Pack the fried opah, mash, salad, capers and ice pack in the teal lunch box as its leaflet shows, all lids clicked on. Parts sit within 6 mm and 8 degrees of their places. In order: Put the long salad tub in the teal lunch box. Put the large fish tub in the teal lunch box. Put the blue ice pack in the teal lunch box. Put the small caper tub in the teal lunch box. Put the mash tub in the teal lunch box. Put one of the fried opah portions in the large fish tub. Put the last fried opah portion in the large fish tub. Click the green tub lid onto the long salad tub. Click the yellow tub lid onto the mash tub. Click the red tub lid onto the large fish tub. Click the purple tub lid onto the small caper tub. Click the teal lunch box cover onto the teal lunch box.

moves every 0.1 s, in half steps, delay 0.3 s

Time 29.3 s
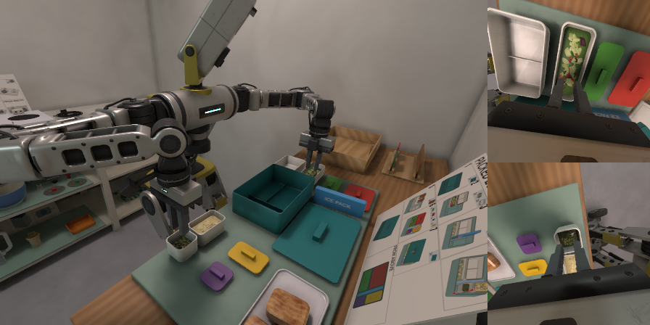C526 R469592348500600500420500560020e400542329 L568594435500600500580500440020e569545507

L506500507
hold
L501500503
hold
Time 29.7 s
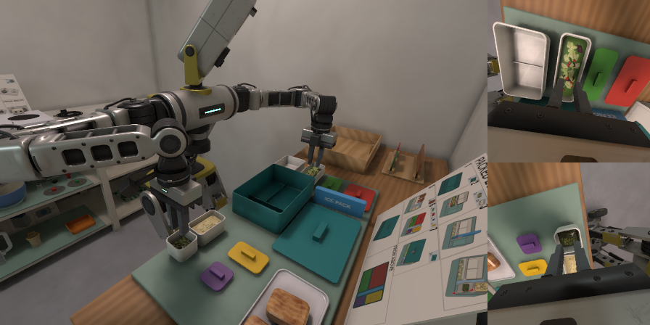C526 R469592348500600500420500560020e400542329 L570592438500600500580500439020e568544510

hold
L498500499500502500500
hold
hold
L502504501
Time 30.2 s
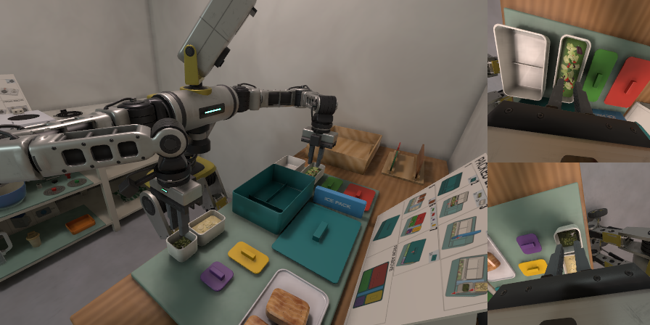C526 R469592348500600500420500560020e400542329 L570592439500600500580500439020e568544510

L503514504500498500500
L503526508
L501532507
L500530504
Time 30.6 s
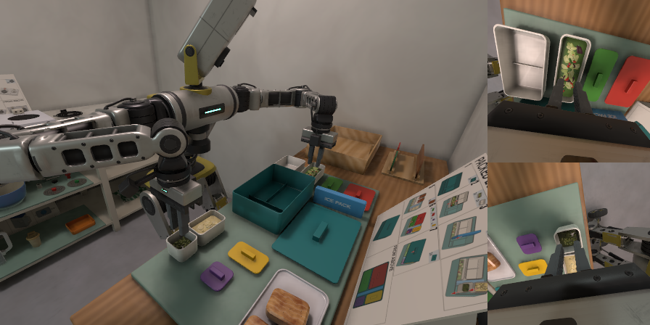C526 R469592348500600500420500560020e400542329 L570592438500600500579500439020e568544510

L501522503
L502512501500500500522
L500508500
hold
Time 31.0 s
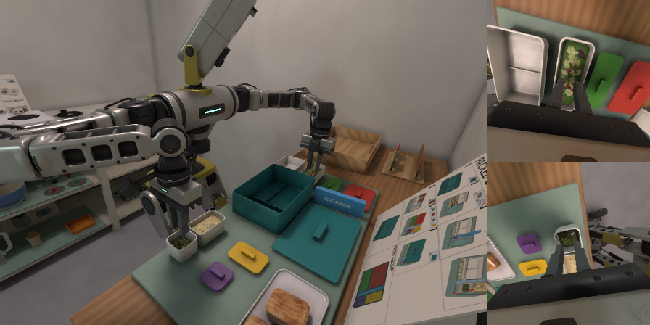C526 R469592348500600500420500560020e400542329 L570598440500600500580500440020e567546512

hold
L500502500
L500486500
L498462499e502480501
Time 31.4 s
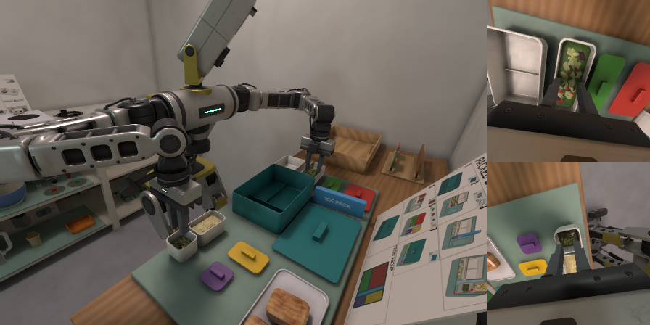C526 R469592348500600500420500560020e400542329 L571599440501600500580500440033e567547512

L498430499
L495410497
L481414489
L464432478
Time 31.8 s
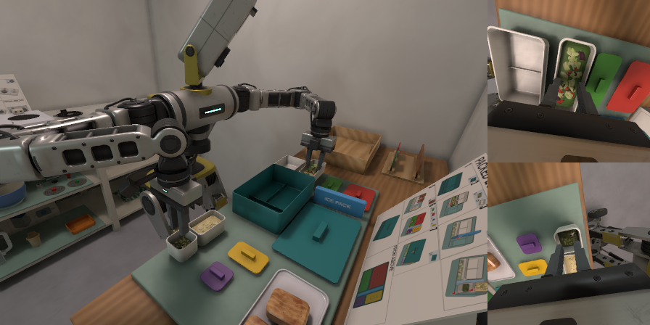C526 R469592348500600500420500560020e400542329 L571594440500600500580500440033e567545512

L439460464
L419484452
L405496444
L401498442e510478414
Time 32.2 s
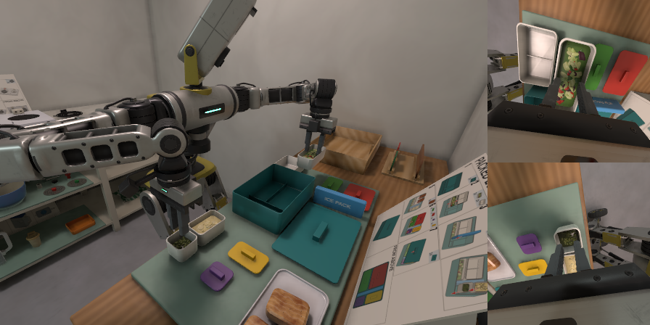C526 R469592348500600500420500560020e400542329 L565578437500600500580500440033e569539508

L401500442
L406500446500498500500
L420500455
L438500464
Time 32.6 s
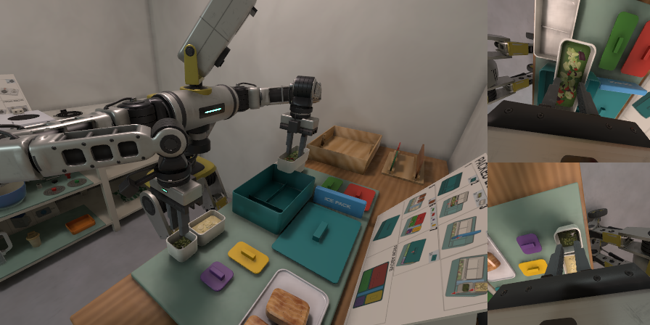C526 R469592348500600500420500560020e400542329 L545577425501600501580500440033e571535493

L460506477
L479512488
L494510495
hold
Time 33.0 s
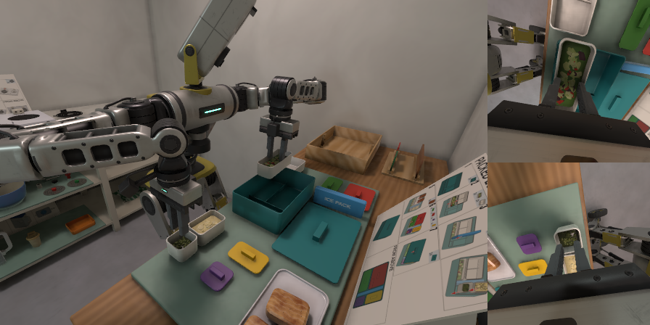C526 R469592348500600500420500560020e400542329 L529577416501600501580500440033e571532475

L500502500
hold
hold
hold
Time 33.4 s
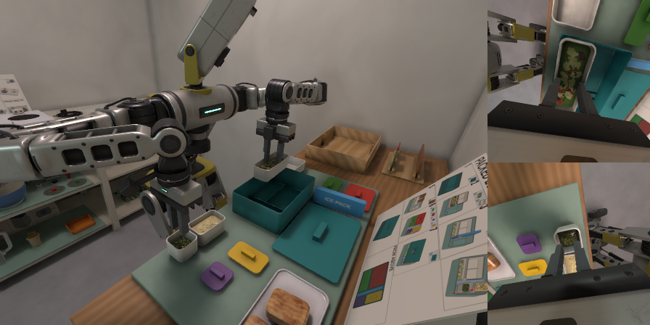C526 R469592348500600500420500560020e400542329 L527579415500600501580500440033e570533472

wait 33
L499512497
L499526497500502500500
L499538502
L497544505
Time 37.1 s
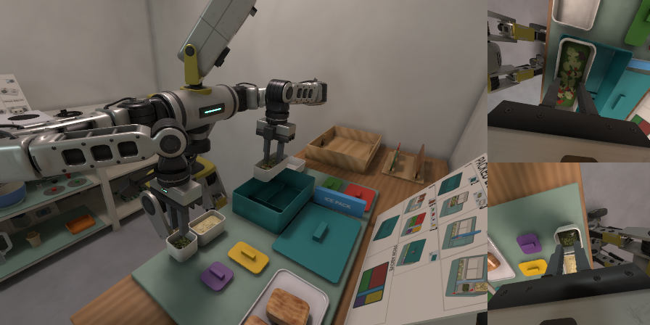C526 R469592348500600500420500560020e400542329 L527579415500600500580500440033e570533472

L499550506
L501552503
L499542502
L500530500
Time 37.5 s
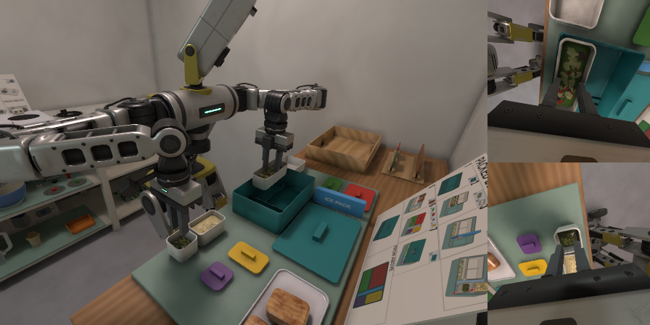C526 R469592348500600500420500560020e400542329 L527588415500600500580500439033e571537472

L503520499
L503514499
L501512498
L501512498
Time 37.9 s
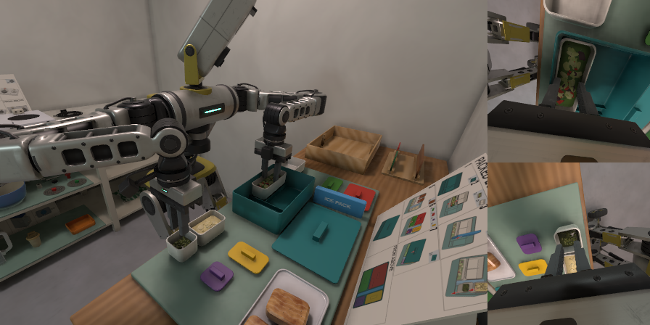C526 R469592348500600500420500560020e400542329 L527596416500600500580500439033e571542473

L500508500
L500504500
hold
hold
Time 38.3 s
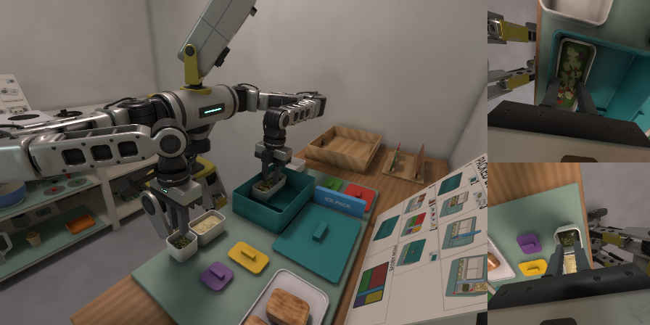C526 R469592348500600500420500560020e400542329 L527598415500600500580500439033e571544473

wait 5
L500504500500500500490
hold
hold
hold
hold
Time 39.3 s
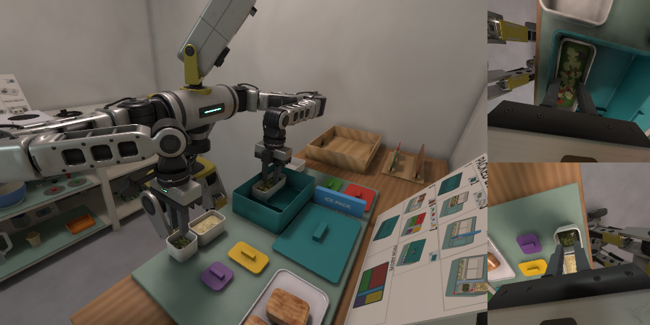C526 R469592348500600500420500560020e400542329 L527599415501600500580499439022e571544473

L500496500
L500488500
L500472500
L500456500
L500442500
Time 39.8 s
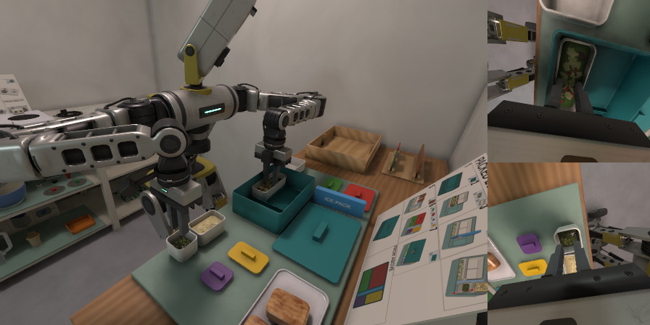C526 R469592348500600500420500560020e400542329 L527598415500600500580500440023e571544473

L504438506
L514450522
L528468544502498501530e505480555
L542484569
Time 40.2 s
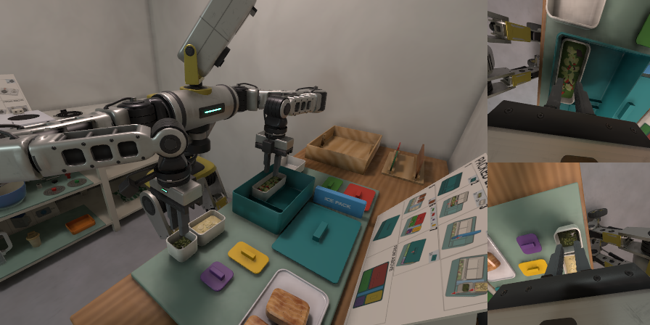C526 R469592348500600500420500560020e400542329 L527588415501600500580499440023e571540473

L553494585
L555500593
L555506593
L552514587
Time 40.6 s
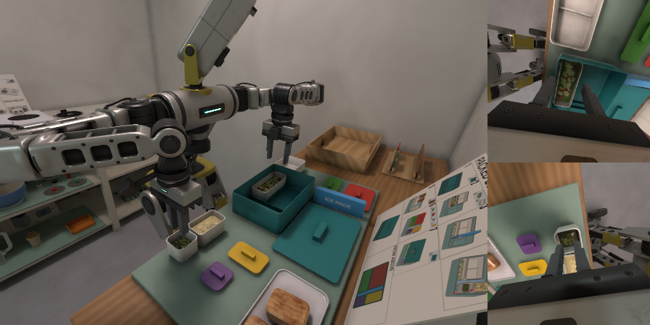C526 R469592348500600500420500560020e400542329 L534582427500600500580500440053e572536484

L546524575
L533534556
L522536537
L511530519
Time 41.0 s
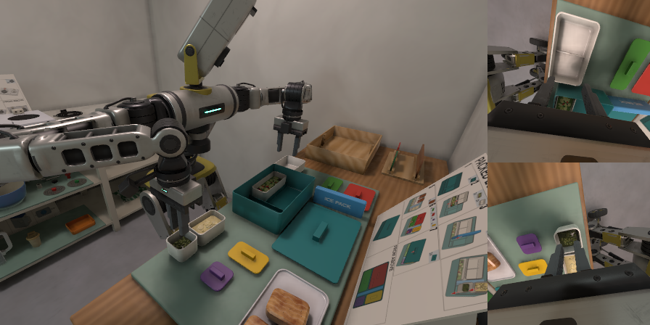C526 R469592348500600500420500560020e400542329 L546584446500600500580500440053e568539511

L504520506
L500510500
L500504500
hold
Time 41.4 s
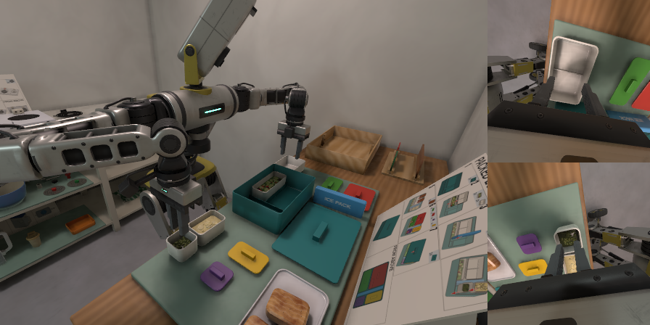C526 R469592348500600500420500560020e400542329 L550591452500600501580500440053e562543523

hold
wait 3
L500514500
L500528500
L499532502
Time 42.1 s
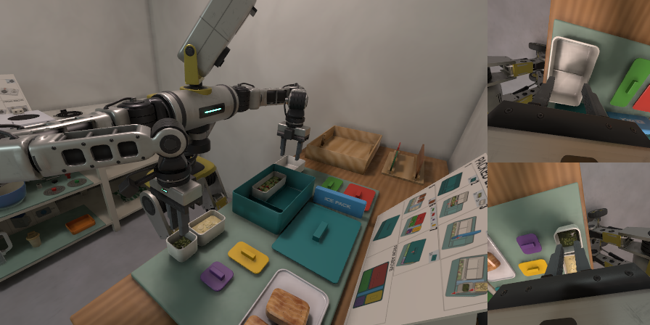C526 R469592348500600500420500560020e400542329 L550592452500600501580500440053e562543523

L499530502
L500522500
L500514500500500500522
L500508500
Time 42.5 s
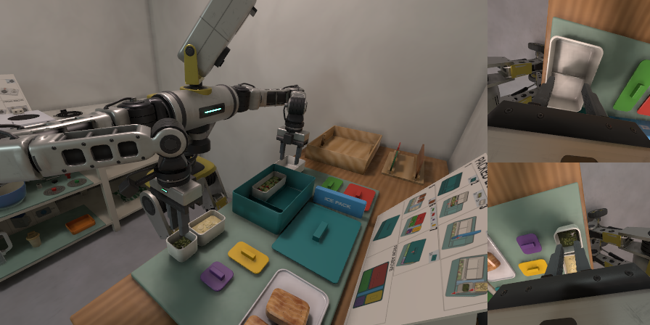C526 R469592348500600500420500560020e400542329 L550597453500600501580500440053e562545523

L500504500
hold
L500500500
L500484500e502486501
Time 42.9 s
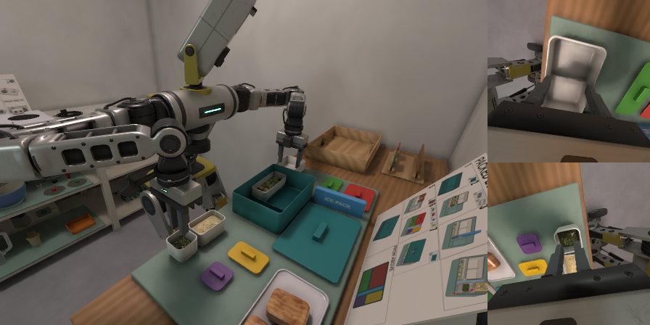C526 R469592348500600500420500560020e400542329 L550600453501600501580500440066e562546523

L500462500
L501430498
L501412494
L497416479
L493434459
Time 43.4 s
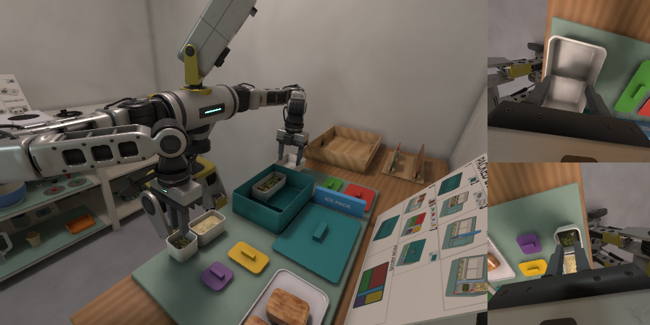C526 R469592348500600500420500560020e400542329 L550596453500600501580500440066e562544523

L488460432500500500500
L486482409
L483494392e530484381
L484500386e519480381
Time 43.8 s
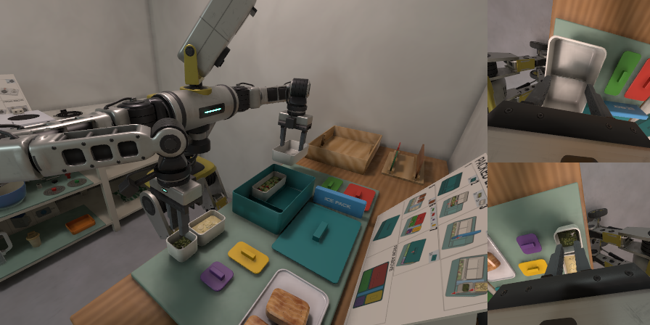C526 R469592348500600500420500560020e400542329 L549579448500600501580500440066e565538517

L483500388e509484384
L483500392
L486502409
L490504429
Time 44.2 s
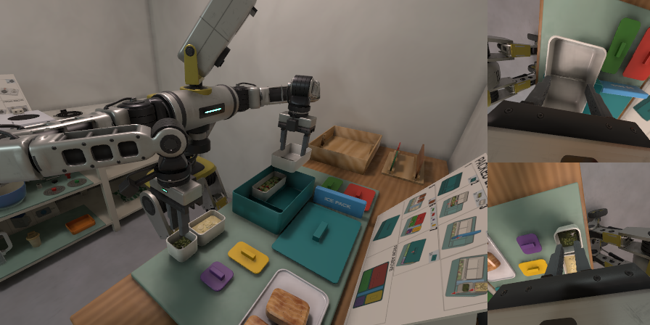C526 R469592348500600500420500560020e400542329 L546577427500600501580500440066e571534493

L495508455
L497512479
L499510493
hold
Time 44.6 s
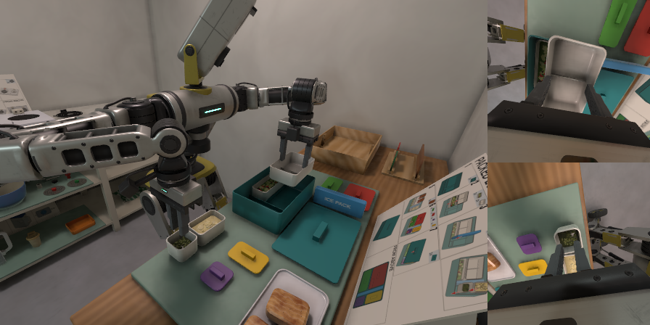C526 R469592348500600500420500560020e400542329 L543577407500600501580501440066e570533472

L501502498
hold
hold
hold
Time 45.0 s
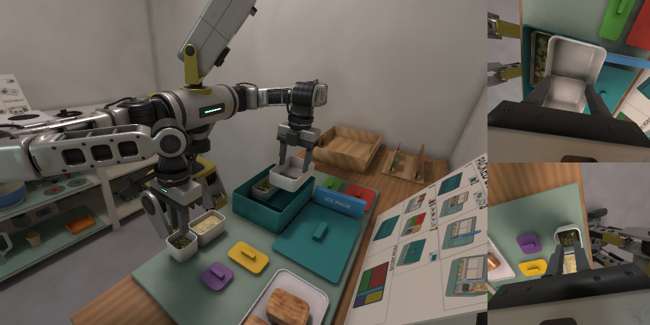C526 R469592348500600500420500560020e400542329 L542579404500600501580500440066e570534470

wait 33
L498512499
L499526497
L503538499
L506544501
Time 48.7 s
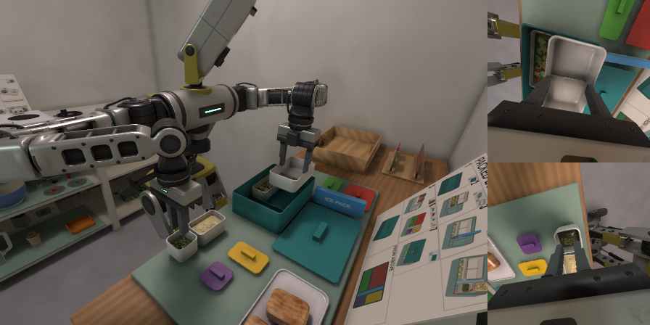C526 R469592348500600500420500560020e400542329 L542579404500600501580500440066e570534470

L506550501
L502552501
L500544500
L499532502
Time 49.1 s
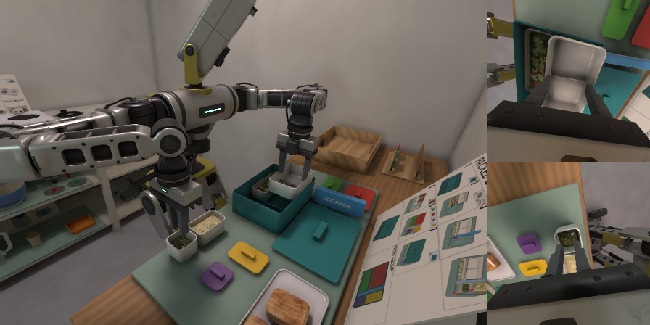C526 R469592348500600500420500560020e400542329 L543586404500600501580500440066e570538470

L499520502
L497514501
L497512501
L499512502
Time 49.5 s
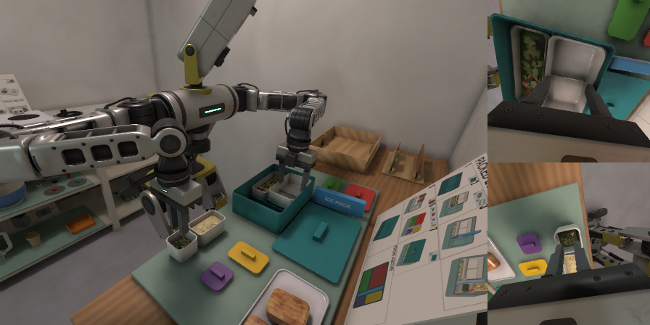C526 R469592348500600500420500560020e400542329 L543595404500600501580500440066e571542470

L500508500
hold
hold
hold
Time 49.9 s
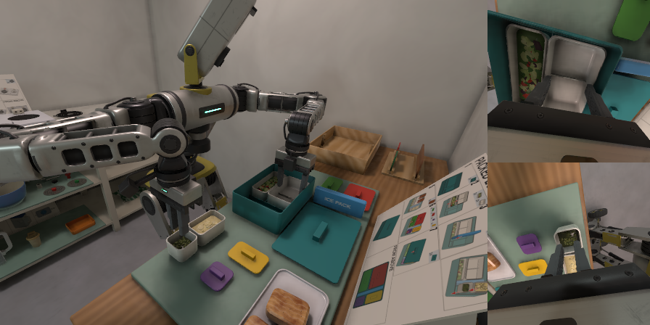C526 R469592348500600500420500560020e400542329 L543598404500600501580500440066e571544471

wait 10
L500502500500500500490
hold
L500502500500500500497
hold
hold
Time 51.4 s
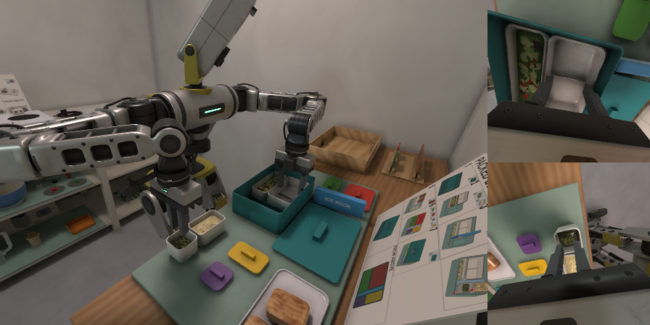C526 R469592348500600500420500560020e400542329 L543599404501600501580500440056e571544470

L500498500
L500488500
L500472500
L500456500
L500442500500502500500
L508442497500512500500
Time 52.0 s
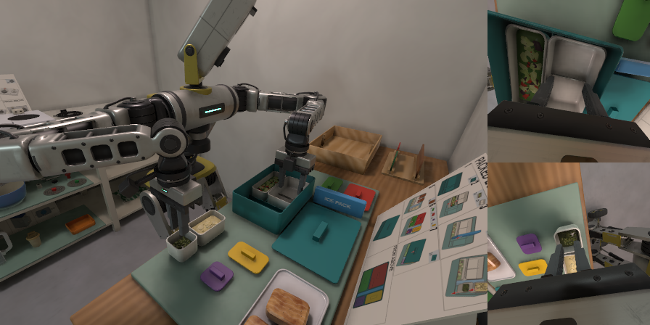C526 R469592348500600500420500560020e400542329 L543598404501600501580500440055e571544471

L523458493500532500500
L540476490500550500479
L553490487500560500500
L560498486500564500500
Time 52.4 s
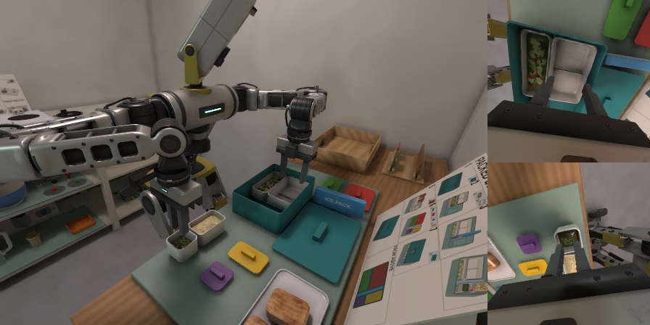C526 R469592348500600500420500560020e400542329 L543587404501600500578500437055e570539470

L560500486500566500500
L560500486500566500500
L561500485500566500500
L561500485500566500500
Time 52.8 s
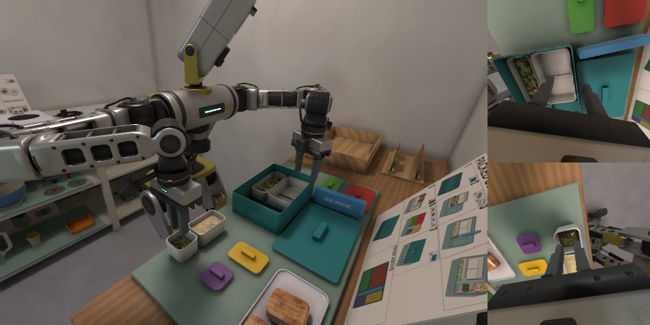C526 R469592348500600500420500560020e400542329 L553584402501600500546500411055e571538471

L561502485500566500500
L560504486498566499500
L557512487498564499500
L545518488500556500500
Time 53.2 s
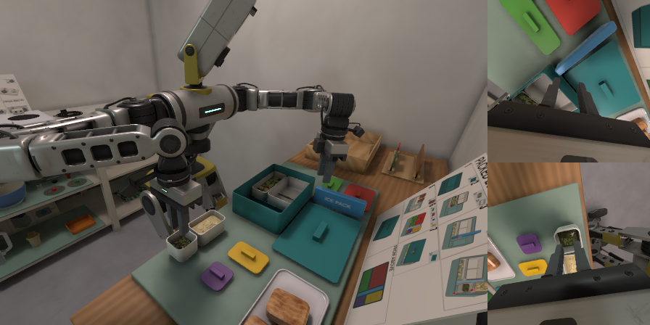C526 R469592348500600500420500560020e400542329 L566584399500600500500500400034e570539470

L528520493501542498500
L512516499499526497500
L504510500498512499500
L500504500500504500500
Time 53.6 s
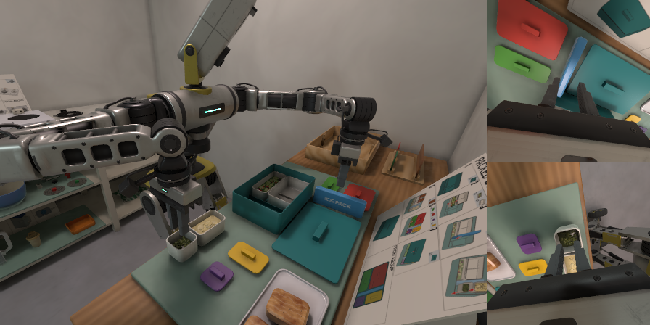C526 R469592348500600500420500560020e400542329 L578586396500600500456500410034e570540467

hold
L500500500
hold
hold
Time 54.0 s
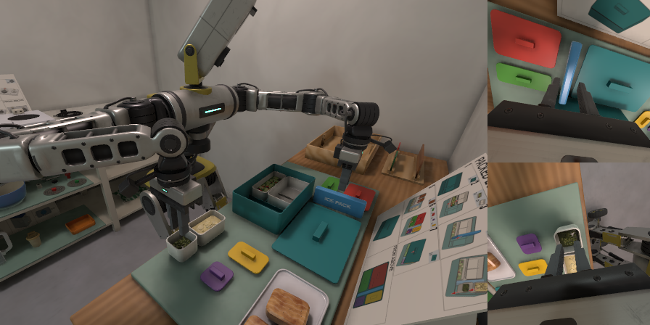C526 R469592348500600500420500560020e400542329 L580588395500600500445500417034e570541467

hold
L500518500
L500534500
L501540503
L500534500
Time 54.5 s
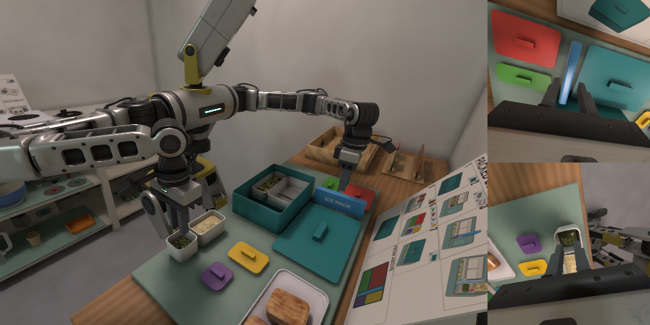C526 R469592348500600500420500560020e400542329 L580588395500600500445500417034e570541467

L500524500
L500514500
L500506500
hold
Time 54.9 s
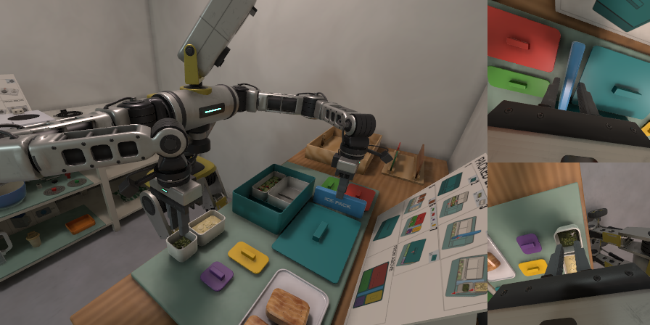C526 R469592348500600500420500560020e400542329 L580596395500600500445500416034e570544467

hold
L500500500500500500475
hold
hold
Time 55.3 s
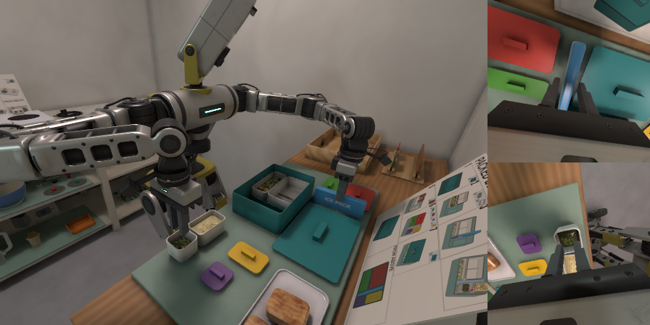C526 R469592348500600500420500560020e400542329 L580598395500600500445500416034e570545467

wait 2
L500498500
L500488500
L500470500
L500446500
L500422500
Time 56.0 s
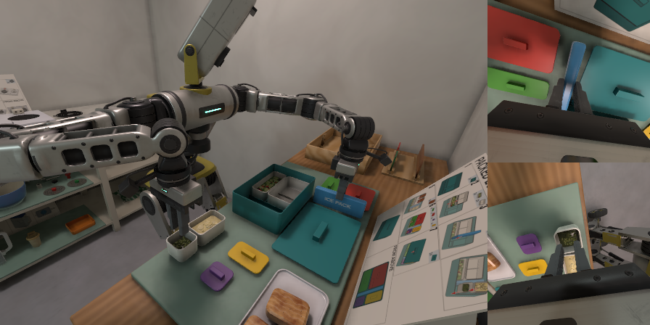C526 R469592348500600500420500560020e400542329 L580598395500600500445500417019e570545467

L494412499
L486422498
L462440495500502500500
L432456494e495472496
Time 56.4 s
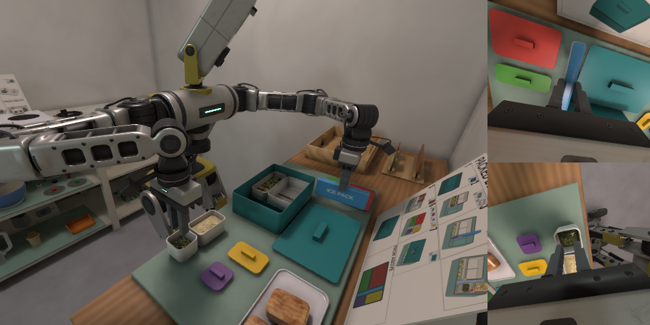C526 R469592348500600500420500560020e400542329 L580587396500600500445500416019e570540467

L406472493500504500500
L392486490
L387496491502504501500
L385498490
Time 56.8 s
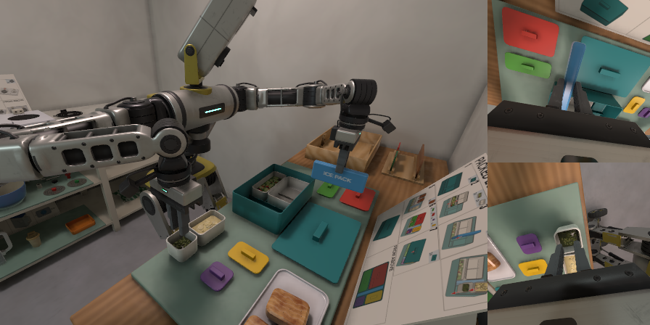C526 R469592348500600500420500560020e400542329 L572574395501600500444500417019e569534466

L387500491499504502500
L392500490
L404504492500502500500
L422512492500502500500
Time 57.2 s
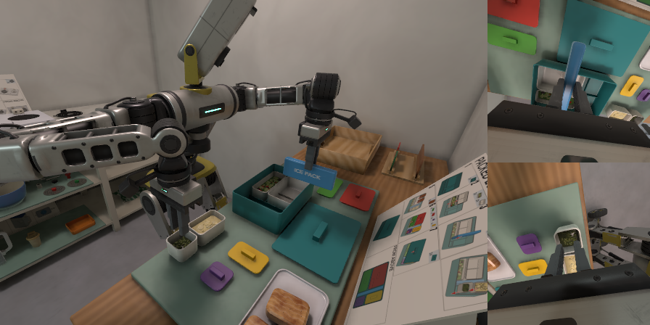C526 R469592348500600500420500560020e400542329 L548572393501600500442501418019e567532461

L447518495
L472518498499502502500
L491514500
L497508501
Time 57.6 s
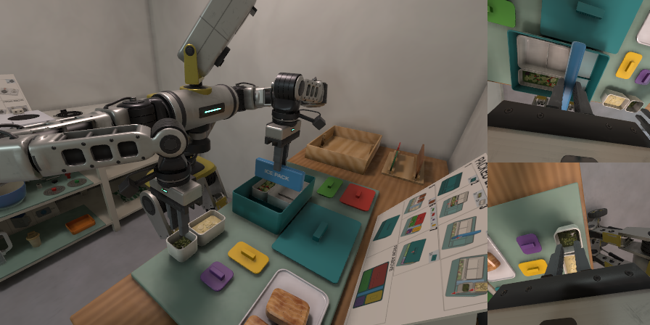C526 R469592348500600500420500560020e400542329 L528573391501600500441500419019e563531453

hold
L500500500
hold
hold
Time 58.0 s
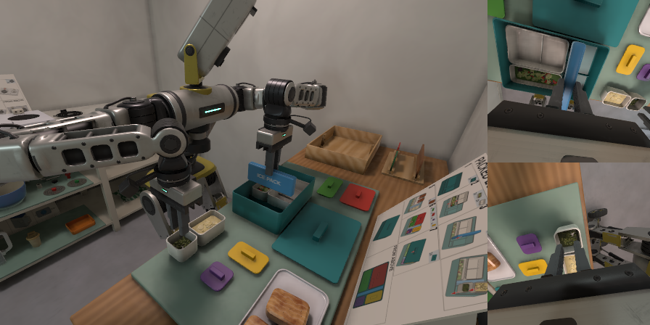C526 R469592348500600500420500560020e400542329 L524576391500600499440500420019e563533451

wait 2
L499516497
L499536497
L499552497
L500558500
L500556500
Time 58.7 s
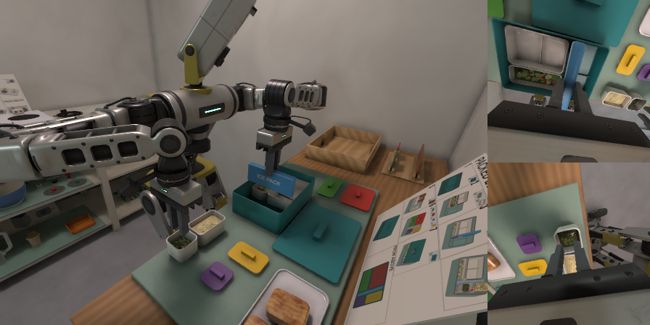C526 R469592348500600500420500560020e400542329 L524578391500600499440500420019e563533451

L500548500
L500536500
L499526502
L500522500
